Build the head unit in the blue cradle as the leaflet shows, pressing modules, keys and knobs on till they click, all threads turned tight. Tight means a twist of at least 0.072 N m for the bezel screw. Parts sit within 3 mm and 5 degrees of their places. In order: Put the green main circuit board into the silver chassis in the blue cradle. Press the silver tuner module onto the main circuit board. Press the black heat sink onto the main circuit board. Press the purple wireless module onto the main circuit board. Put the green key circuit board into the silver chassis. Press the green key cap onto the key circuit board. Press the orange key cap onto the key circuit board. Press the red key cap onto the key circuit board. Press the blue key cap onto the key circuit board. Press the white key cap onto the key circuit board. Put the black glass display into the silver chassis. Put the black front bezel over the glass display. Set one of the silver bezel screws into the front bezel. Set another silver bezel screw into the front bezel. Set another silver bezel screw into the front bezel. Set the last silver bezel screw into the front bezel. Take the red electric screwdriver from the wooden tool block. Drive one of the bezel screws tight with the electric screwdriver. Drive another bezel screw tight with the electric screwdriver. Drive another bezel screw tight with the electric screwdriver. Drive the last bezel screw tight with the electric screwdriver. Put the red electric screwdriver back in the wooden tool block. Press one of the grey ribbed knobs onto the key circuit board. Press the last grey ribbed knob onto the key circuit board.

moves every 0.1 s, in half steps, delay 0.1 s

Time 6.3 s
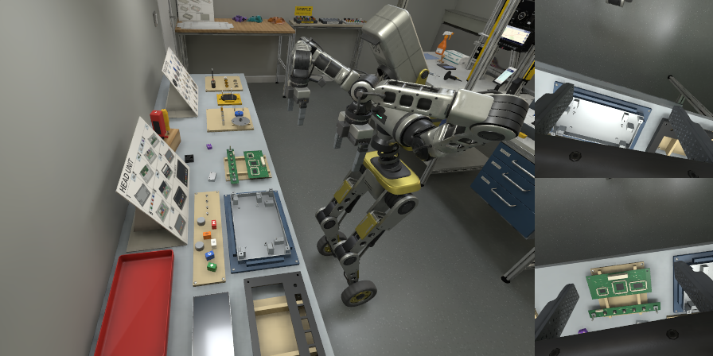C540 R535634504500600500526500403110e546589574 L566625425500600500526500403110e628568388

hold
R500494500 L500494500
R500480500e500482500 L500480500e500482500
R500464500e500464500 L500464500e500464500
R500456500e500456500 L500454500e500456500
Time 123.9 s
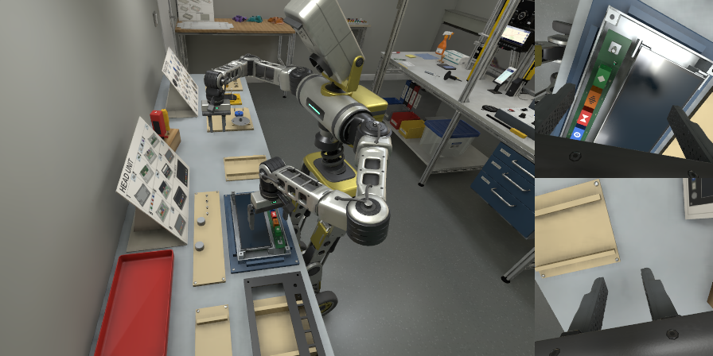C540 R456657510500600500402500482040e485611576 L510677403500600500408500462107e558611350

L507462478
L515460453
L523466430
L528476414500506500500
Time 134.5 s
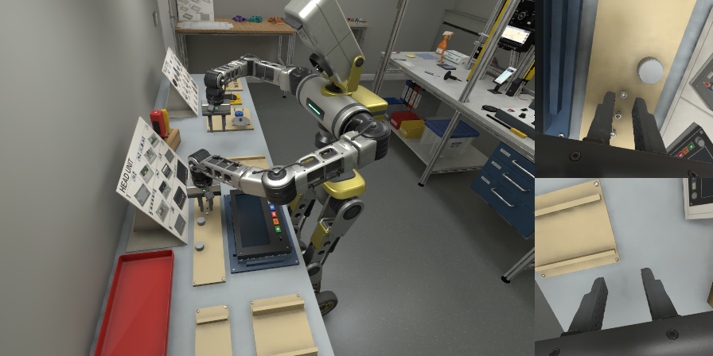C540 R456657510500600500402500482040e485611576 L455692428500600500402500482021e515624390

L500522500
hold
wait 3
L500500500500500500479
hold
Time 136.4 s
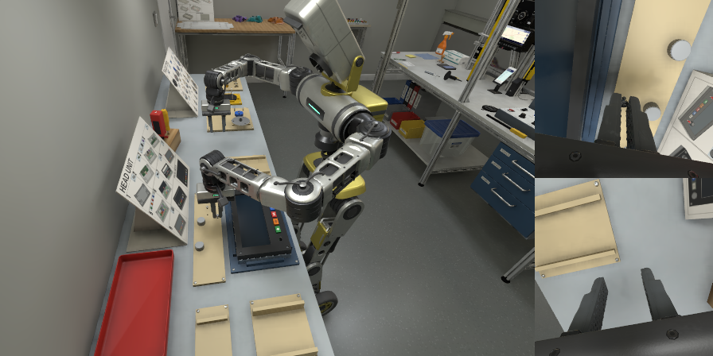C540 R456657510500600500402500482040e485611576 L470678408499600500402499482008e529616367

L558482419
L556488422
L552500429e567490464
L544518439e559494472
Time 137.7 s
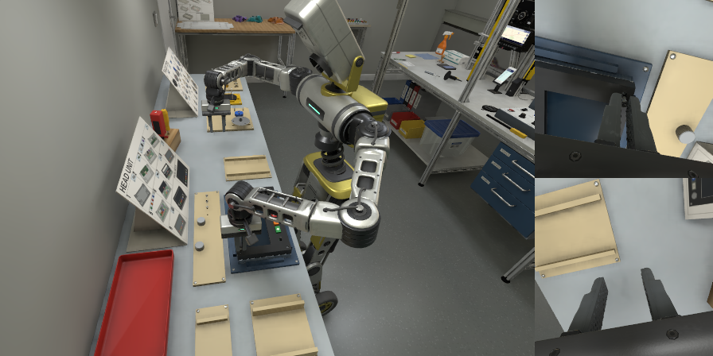C540 R456657510500600500402500482040e485611576 L490681380500600500402500482008e555615352

L498520500500502500500
L500522500
L500518500
L500510500
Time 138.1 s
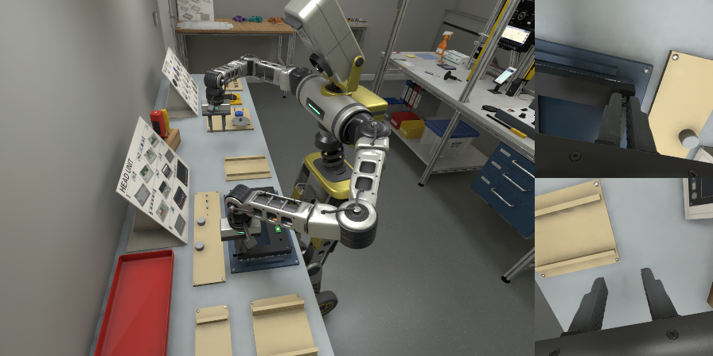C540 R456657510500600500402500482040e485611576 L489685380500600500401500483008e554617352

hold
hold
L500502500500500502513
hold
hold
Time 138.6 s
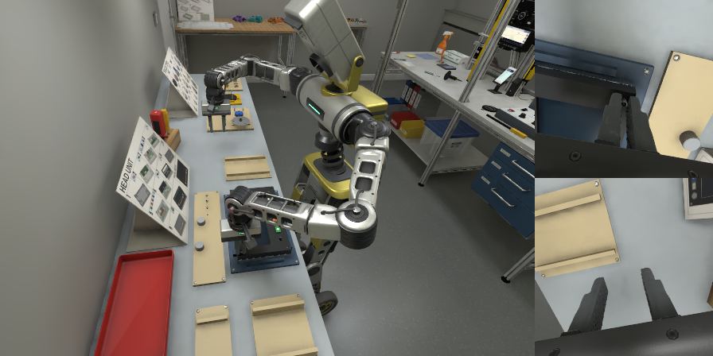C540 R456657510500600500402500482040e485611576 L489685380500600500401500483010e555617352

hold
L498488500
L497468505
L485454522
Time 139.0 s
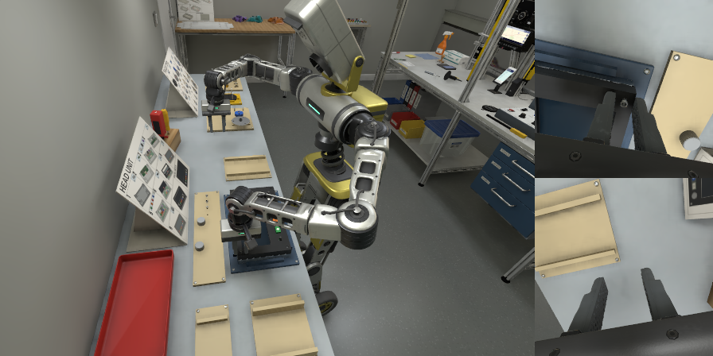C540 R456657510500600500402500482040e485611576 L489684381499600500401499483021e555616352

L469456547
L456466569
L450480579e427492537
L445490584
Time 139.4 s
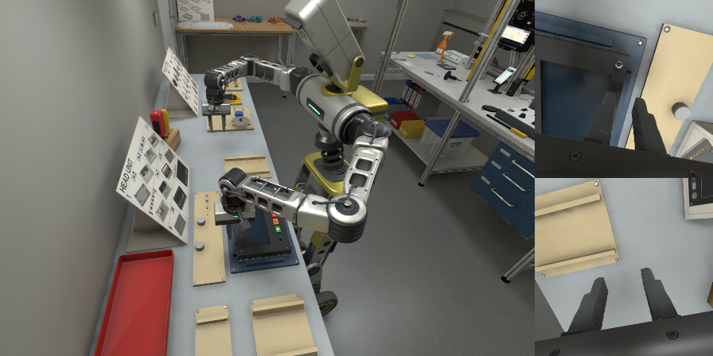C540 R456657510500600500402500482040e485611576 L483676390499600500401499483021e547615355

L444498587
L444504589
L444508589
L444512589
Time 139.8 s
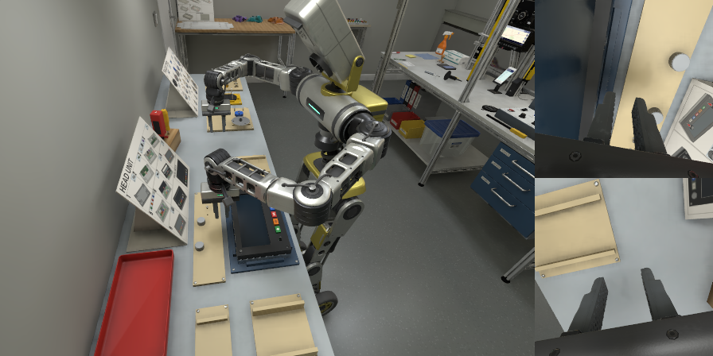C540 R456657510500600500402500482040e485611576 L471675409500600500402500483021e530615367

L446518586
L448526579e448508579
L454534570
L464538553
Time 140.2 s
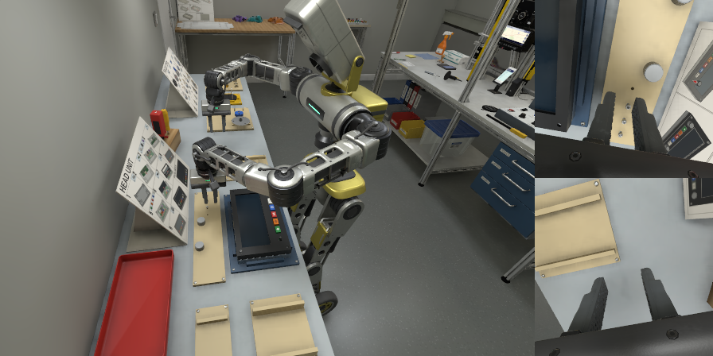C540 R456657510500600500402500482040e485611576 L459679428500600500402500483021e516618384

L479542532
L491532513
L499514502
L500504500500500500500
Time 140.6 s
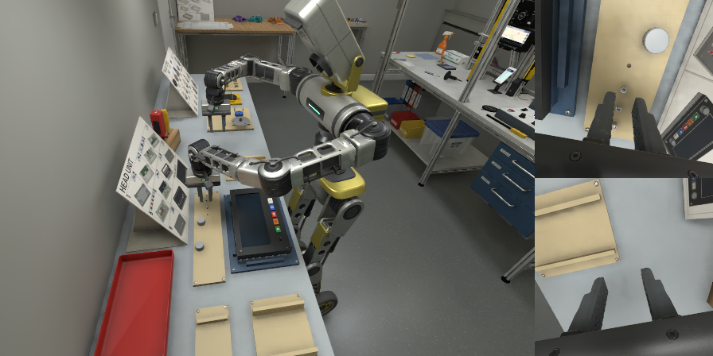C540 R456657510500600500402500482040e485611576 L454687436500600500402500483021e512622395

hold
hold
L500516500
L500532500
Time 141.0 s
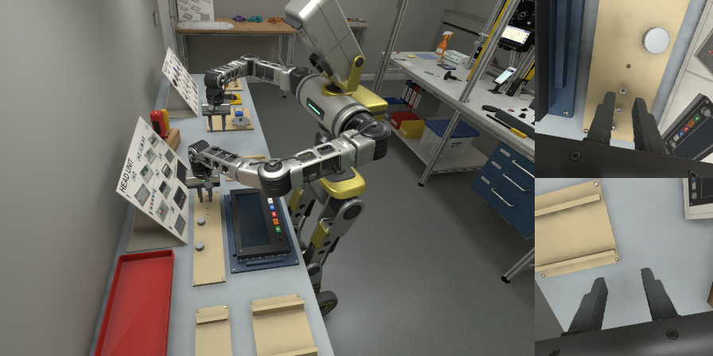C540 R456657510500600500402500482040e485611576 L454687436500600500402500483021e512622395

L502540501
L500540500
L500526500
hold
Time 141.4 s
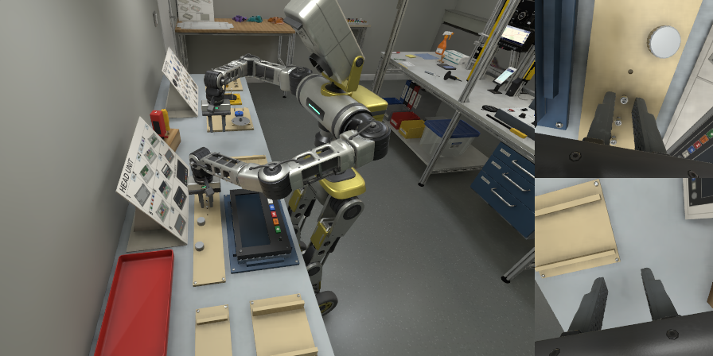C540 R456657510500600500402500482040e485611576 L454695436500600500402500483021e512626397

hold
hold
hold
L500500500500498500479
hold
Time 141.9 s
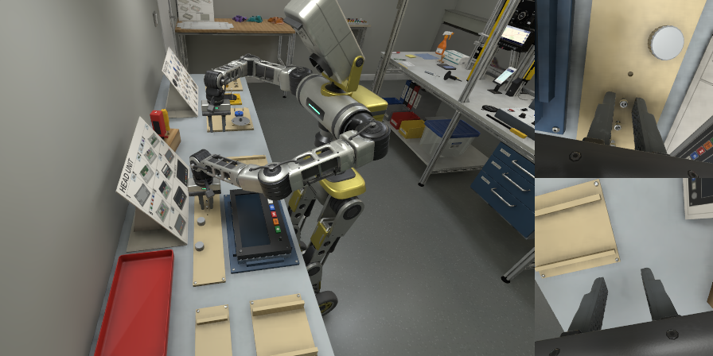C540 R456657510500600500402500482040e485611576 L454696436500600500402500482021e513627397

hold
L500500500
L502488500
L504466501
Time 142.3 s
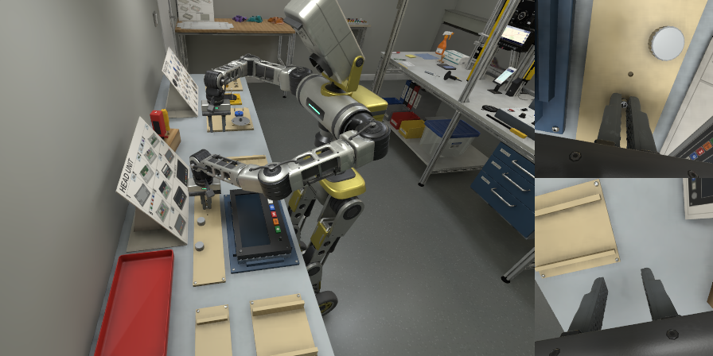C540 R456657510500600500402500482040e485611576 L454696436500600500402500482008e513627397

L522448507
L549440514e510468458
L570444521e513470455
L583454526e516480459
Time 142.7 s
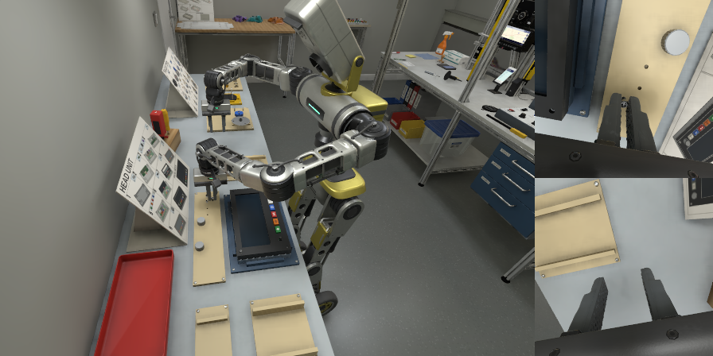C540 R456657510500600500402500482040e485611576 L461684439499600500402499482008e514622391

L592464530e516486465
L597470531
L601474532
L601476532
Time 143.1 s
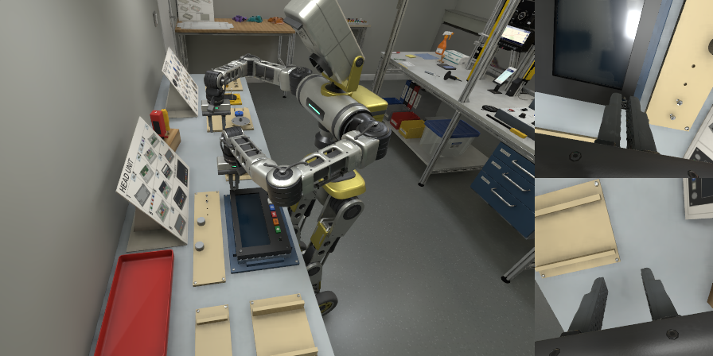C540 R456657510500600500402500482040e485611576 L482677445499600500402499482008e517618383

L601482532
L599488532
L590502530
L579518525
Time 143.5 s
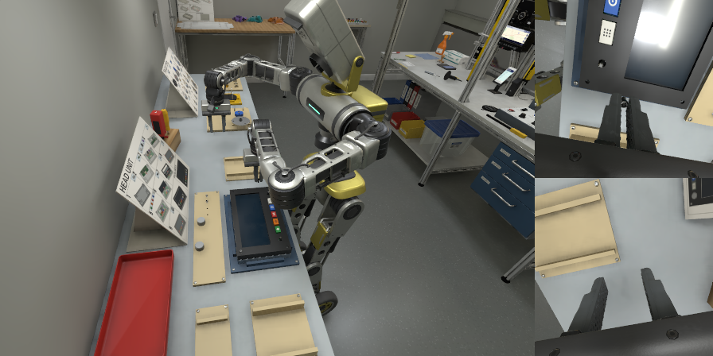C540 R456657510500600500402500482040e485611576 L503673452499600500402499482008e518619381

L556532519e497516511
L527540510e501518504
L507532502
hold
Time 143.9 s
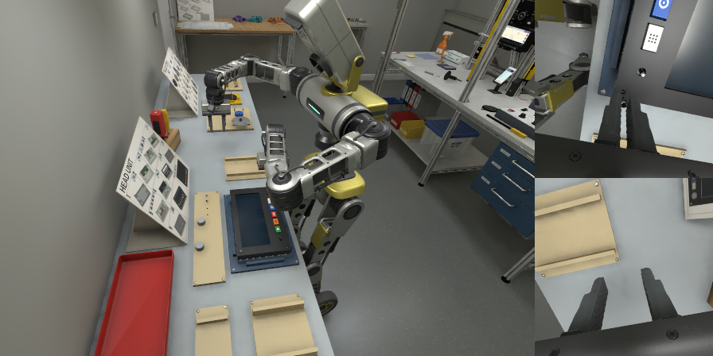C540 R456657510500600500402500482040e485611576 L513680455500600500402500482008e518623383

L500502500
hold
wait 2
L500510500
L500520500500502500500
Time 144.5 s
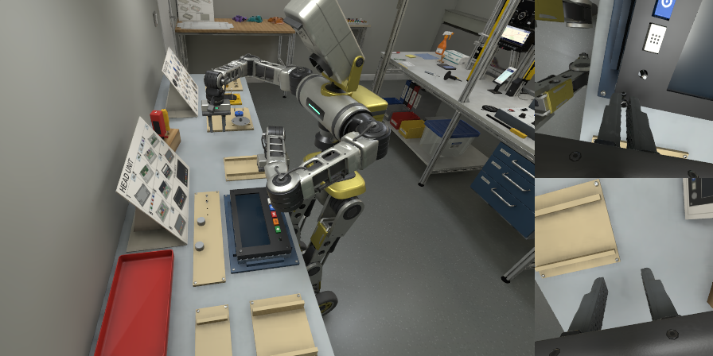C540 R456657510500600500402500482040e485611576 L513681455500600500402500482008e518624383

L500522500
L500518500
hold
hold
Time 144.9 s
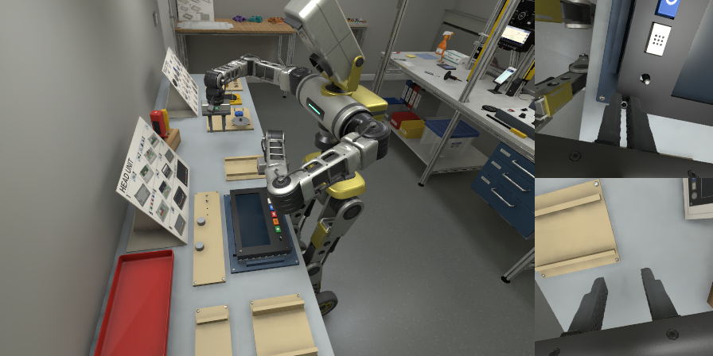C540 R456657510500600500402500482040e485611576 L514685455500600500402500483008e519626384

L500502500500500500513
hold
hold
hold
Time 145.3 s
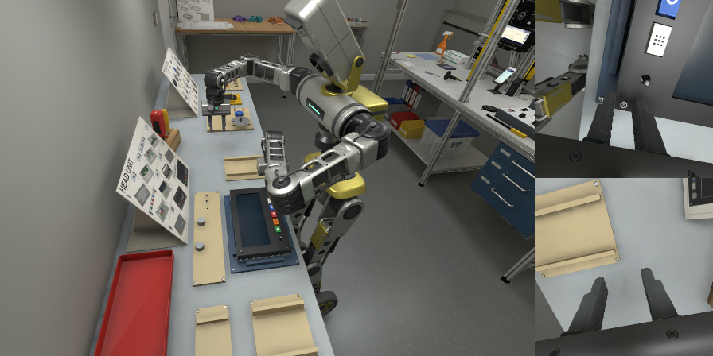C540 R456657510500600500402500482040e485611576 L513686455500600500402500483021e519626384

L500496500
L496478499
L487462497
L463458493
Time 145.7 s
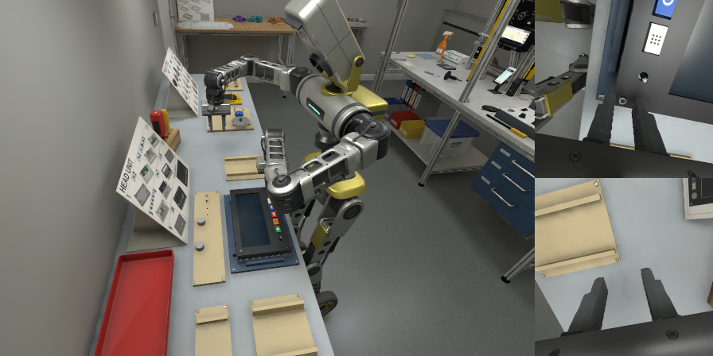C540 R456657510500600500402500482040e485611576 L513682455500600500402500483021e518625384

L437462489
L418474486
L409486484
L405494483
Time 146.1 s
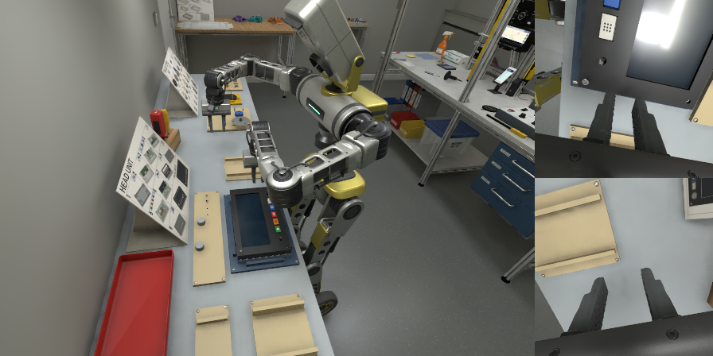C540 R456657510500600500402500482040e485611576 L498675453500600500402500483021e517620383

L404500481
L402506482
L400510482
L403514484
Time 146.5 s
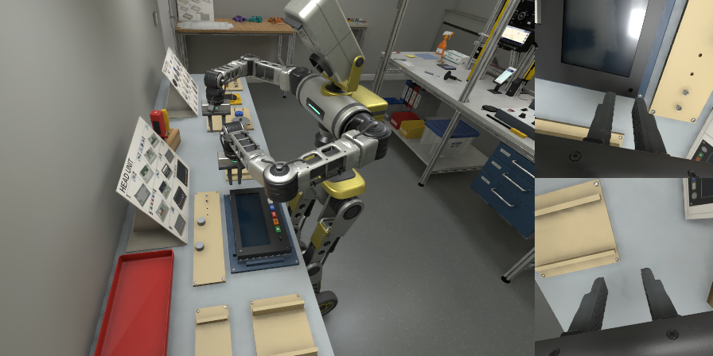C540 R456657510500600500402500482040e485611576 L477676449501600500402501483021e515618387

L407520485500498502500e483500539
L415530485e481502546
L428536485
L452540492
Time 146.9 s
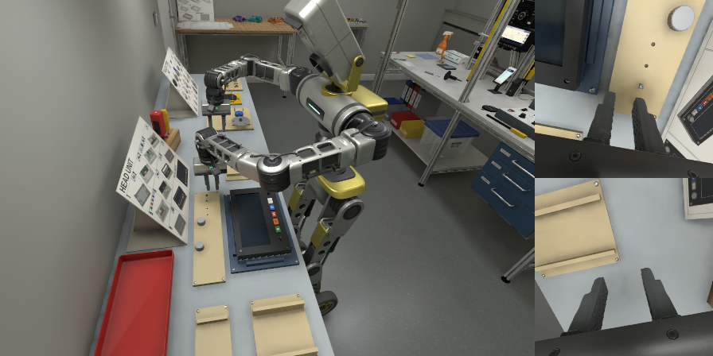C540 R456657510500600500402500482040e485611576 L457681445501600500402501482021e511618396

L477538498
L492522500
L498508500
L500502500
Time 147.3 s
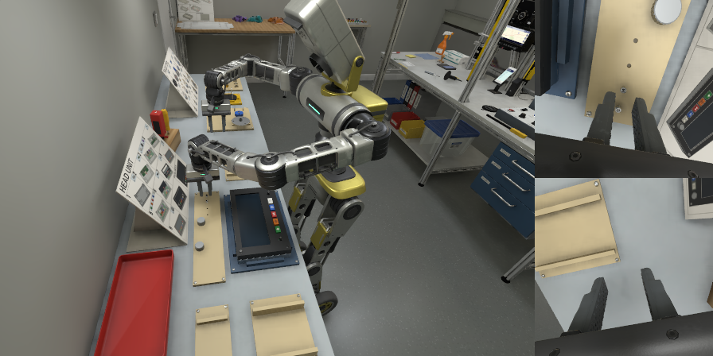C540 R456657510500600500402500482040e485611576 L452687444500600500402500482021e510622402

hold
L500502500
L500516500
L502532500
L502540501500502500500
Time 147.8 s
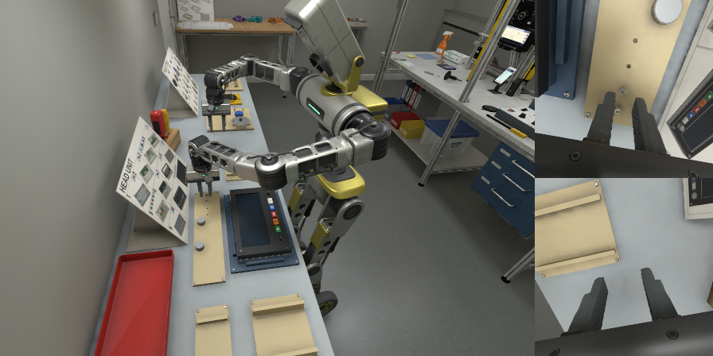C540 R456657510500600500402500482040e485611576 L452690444500600500402500482021e510624402

L500540502
L500526500
hold
hold
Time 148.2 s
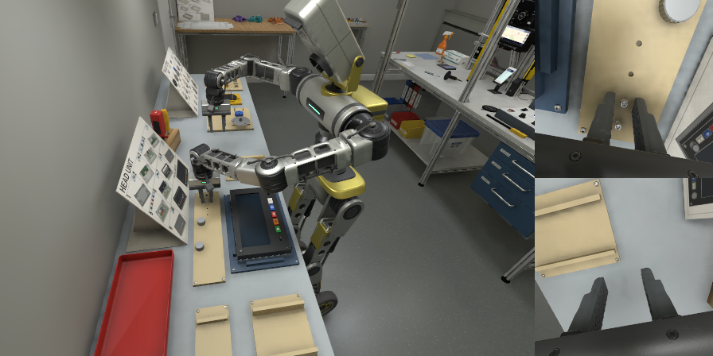C540 R456657510500600500402500482040e485611576 L453696444500600500402500483021e510627404

hold
hold
L500500500500500500479
hold
hold
